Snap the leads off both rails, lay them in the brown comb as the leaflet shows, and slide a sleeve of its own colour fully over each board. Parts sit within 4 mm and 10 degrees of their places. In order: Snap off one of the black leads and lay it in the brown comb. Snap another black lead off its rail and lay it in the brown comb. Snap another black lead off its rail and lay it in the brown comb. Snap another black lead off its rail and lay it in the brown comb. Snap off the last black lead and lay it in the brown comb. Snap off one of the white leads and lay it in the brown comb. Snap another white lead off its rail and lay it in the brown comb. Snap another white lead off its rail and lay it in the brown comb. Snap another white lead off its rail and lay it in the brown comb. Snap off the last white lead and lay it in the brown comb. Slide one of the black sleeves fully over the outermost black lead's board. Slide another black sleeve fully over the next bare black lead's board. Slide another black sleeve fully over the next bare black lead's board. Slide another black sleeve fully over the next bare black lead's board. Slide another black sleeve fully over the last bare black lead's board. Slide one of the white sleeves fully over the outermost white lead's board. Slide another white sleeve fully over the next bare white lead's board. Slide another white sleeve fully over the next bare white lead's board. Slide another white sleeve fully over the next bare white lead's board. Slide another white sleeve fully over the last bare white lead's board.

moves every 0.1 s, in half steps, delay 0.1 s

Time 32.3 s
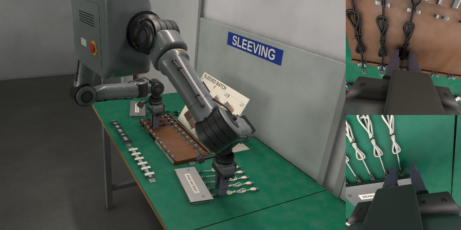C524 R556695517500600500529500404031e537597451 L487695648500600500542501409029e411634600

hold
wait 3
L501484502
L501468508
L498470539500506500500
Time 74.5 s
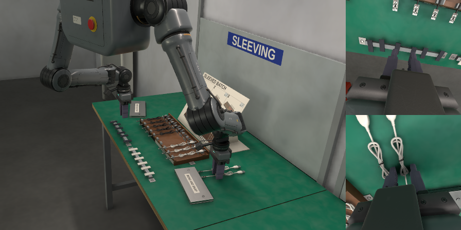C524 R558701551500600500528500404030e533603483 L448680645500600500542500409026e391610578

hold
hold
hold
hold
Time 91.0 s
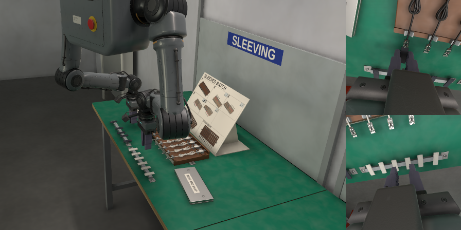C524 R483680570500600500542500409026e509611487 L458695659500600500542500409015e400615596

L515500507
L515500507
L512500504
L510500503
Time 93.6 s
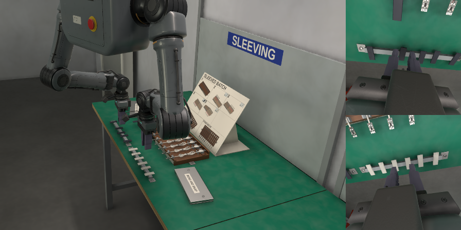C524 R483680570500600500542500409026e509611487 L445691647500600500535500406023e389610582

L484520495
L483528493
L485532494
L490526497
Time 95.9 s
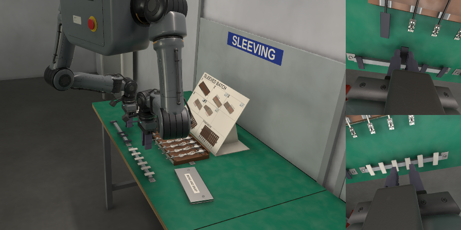C524 R483680570500600500542500409026e509611487 L457694646500600500542500409015e393613590

L517500507
hold
hold
hold
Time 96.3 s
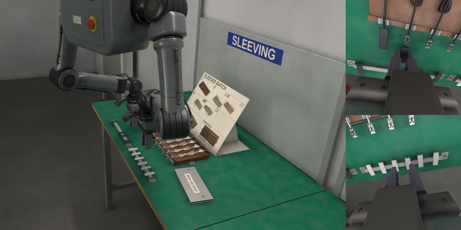C524 R483680570500600500542500409026e509611487 L460694648500600500542500409015e395614591

L505500502
L510500503
L510500505
L510500505
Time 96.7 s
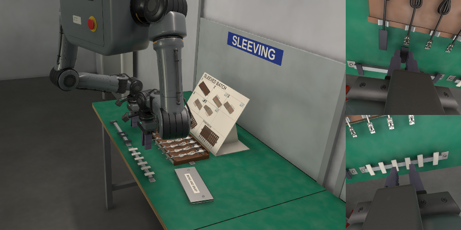C524 R483680570500600500542500409026e509611487 L461694648500600500542500409015e396614592

hold
L504502501
hold
L503502501
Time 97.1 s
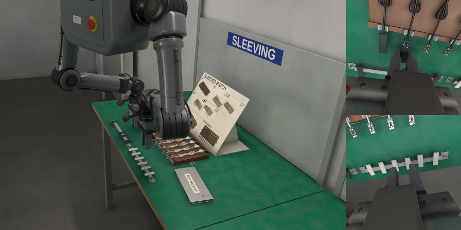C524 R483680570500600500542500409026e509611487 L463695649500600500542500409015e396614593

L508500504
L513498506
L515500507
L515500507
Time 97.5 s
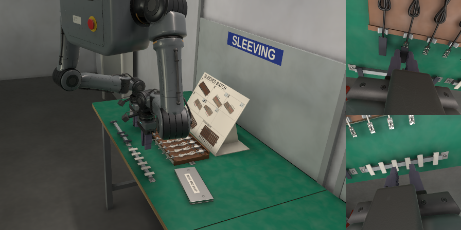C524 R483680570500600500542500409026e509611487 L465695650500600500542500409015e398615595

L512500504
L508500504
hold
L500500500
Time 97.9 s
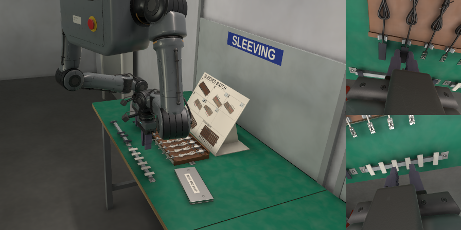C524 R482680570500600500542500409026e509611487 L467695650499600500542500409015e400615596

hold
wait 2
L500500500500500500510
L500500500500500500508
hold
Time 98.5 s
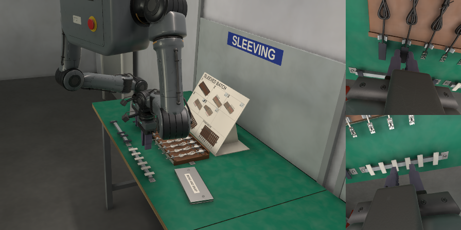C524 R483680570500600500542500409026e509611487 L467695650500600500542500409015e399615596

hold
hold
hold
L498492501
L497482497
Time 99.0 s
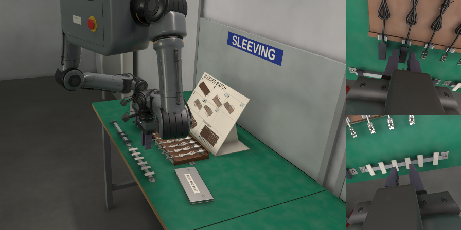C524 R483680570500600500542500409026e509611487 L466694650500600500542500409023e399615595

L482480483
L455488462
L438496447
L434498444
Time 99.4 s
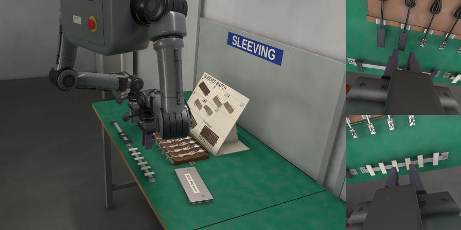C524 R483680570500600500542500409026e509611487 L458691643500600500542500409023e391612588

L448498452500498500500
L464500468
L479500482
hold
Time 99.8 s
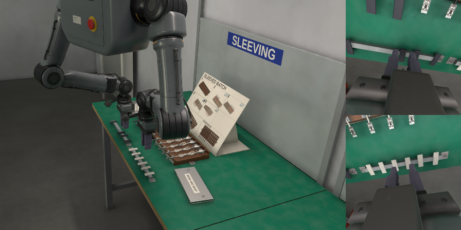C524 R482680570500600500542500409026e509611487 L449691635500600500543500410023e382608582

hold
hold
L492510496
L485522493
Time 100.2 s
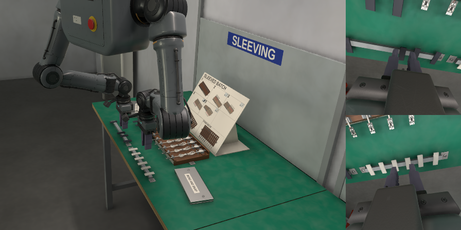C524 R483680570500600500542500409026e509611487 L449691635500600500543500410023e382608582

L480530492
L485530494
L492524496
L497516499
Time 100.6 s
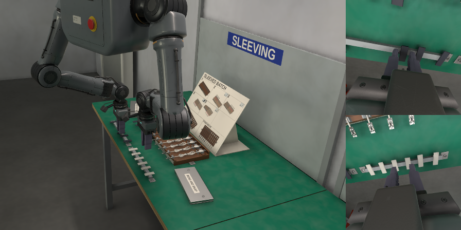C524 R483680570500600500542500409026e509611487 L445698633500600500543500410023e380607582

L500508500
hold
L500502500500500500477
hold
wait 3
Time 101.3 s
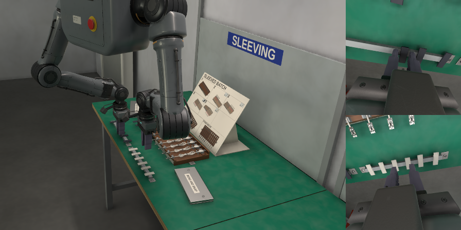C524 R483680570500600500542500409026e509611487 L445698633500600500543500410023e380607583

hold
hold
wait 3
L502488499
L511474501
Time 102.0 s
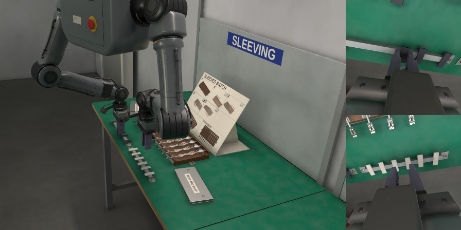C524 R483680570500600500542500409026e509611487 L445698633500600500543500410015e380607582

L539478503500502500500
L568488506
L572496513
L560500515
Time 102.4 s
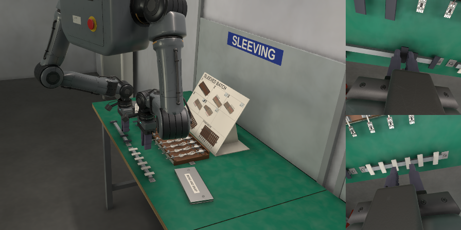C524 R483680570500600500542500409026e509611487 L456694635500600500542500409015e386611588

L544502512
L533500510
L517500507
hold
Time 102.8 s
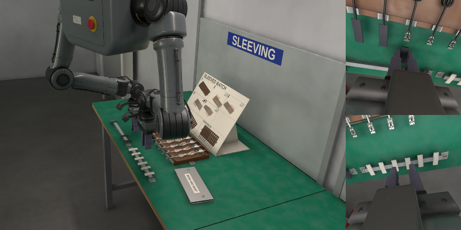C524 R483680570500600500542500409026e509611487 L465694637500600500542500409015e392613592

L500500500
hold
hold
L505500502
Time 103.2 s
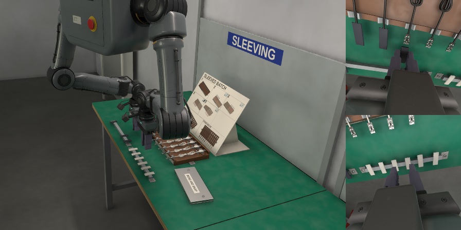C524 R483680570500600500542500409026e509611487 L465694638500600500542500409015e392613592

L508500504
L510500505
L510500505
hold
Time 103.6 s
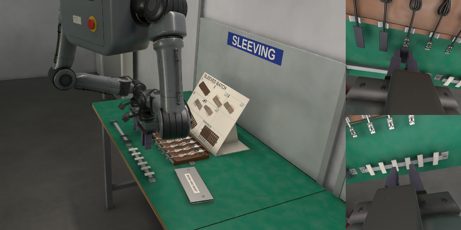C524 R483680570500600500542500409026e509611487 L467694639500600500542500409015e393614593

L503502501
L502502499
L504500501
L508500504
